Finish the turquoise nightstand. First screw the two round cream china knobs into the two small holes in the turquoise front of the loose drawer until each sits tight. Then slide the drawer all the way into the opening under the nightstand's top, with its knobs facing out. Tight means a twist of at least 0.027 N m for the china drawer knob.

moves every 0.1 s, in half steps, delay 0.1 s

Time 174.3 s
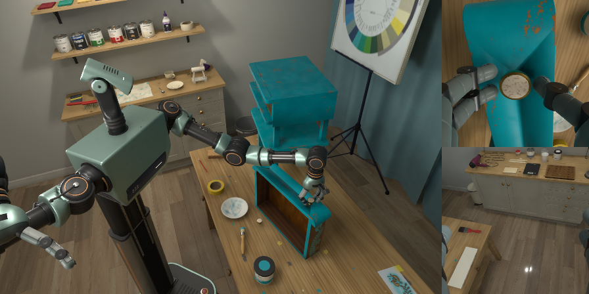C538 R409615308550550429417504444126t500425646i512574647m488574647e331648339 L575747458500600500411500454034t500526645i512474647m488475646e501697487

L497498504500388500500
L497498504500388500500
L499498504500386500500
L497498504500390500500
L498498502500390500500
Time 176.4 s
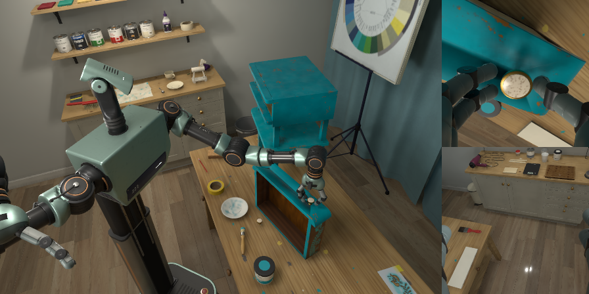C538 R409615308550550429417504444126t500425646i512574647m488574647e331648339 L575747458500600500581500441034t500526645i512474647m488475646e501698487

L498498502500552500500t500495500i500506500
L497498504500590500500t500498499i500501499m500500499
L497498504500608500500t500495498i500503498m500502499
L497498504498614500500t500492497i500506498m500505499
L497498504498612500500t500491497i500507498m500506499
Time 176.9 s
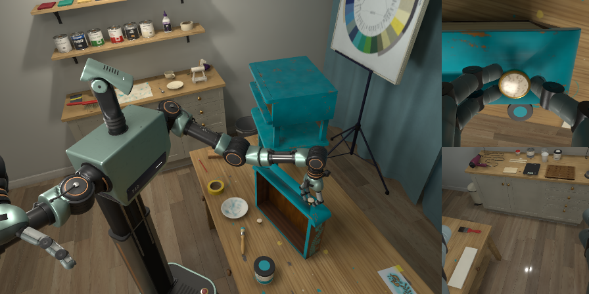C538 R409615308550550429417504444126t500425646i512574647m488574647e331648339 L575747458500600500536500407025t500522645i512480646m488480646e501697487

L497498506500614498500t500490497i500508498m500506498
L497498504500614498500i500508498m500506498
L499498504500616500500
L499496504500614500500
L499496504498612500500
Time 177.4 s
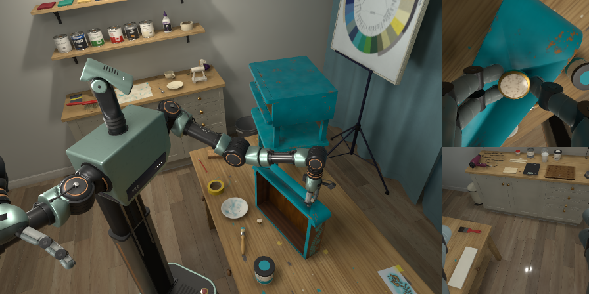C538 R409615308550550429417504444126t500425646i512574647m488574647e331648339 L575747458500600500439500421022t500521645i512481646m488481646e501697487

L500498502498614500500
L500498502500612498500
L498496502500616498500
L498498502500614500500
L498498502500616500500
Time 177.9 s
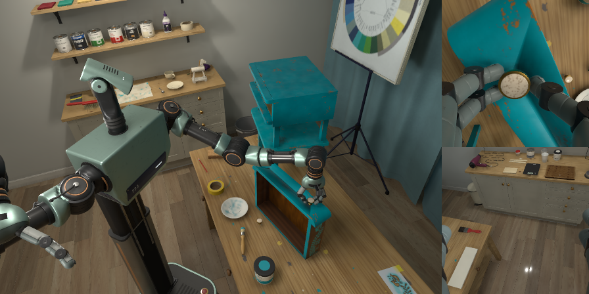C538 R409615308550550429417504444126t500425646i512574647m488574647e331648339 L575747458500600500401500510023t500521645i512481646m488481646e501698487

L498496502498614500500
L498498502498612500500
L498498500500614500500
L496496499500614498500
L496496499500616498500
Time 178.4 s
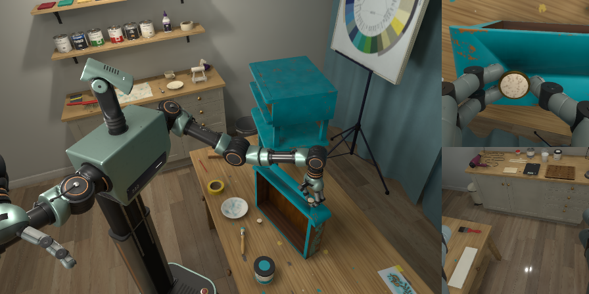C538 R409615308550550429417504444126t500425646i512574647m488574647e331648339 L575747458500600500458500591023t500521645i512481646m488481646e501697487

L496498501500612500500
L498498502500614500500
L498498502500612500500
L497496504500612500500
L495496503500612500500
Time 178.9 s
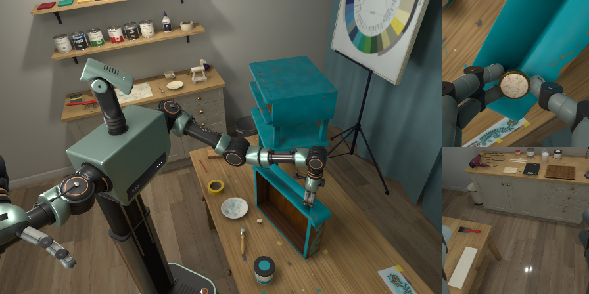C538 R409615308550550429417504444126t500425646i512574647m488574647e331648339 L575747458500600500558500582023t500521645i512481646m488481646e501697487

L495498503500614500500
L495498503500612500500
L495496503498606500500
L495496503498570500500
hold
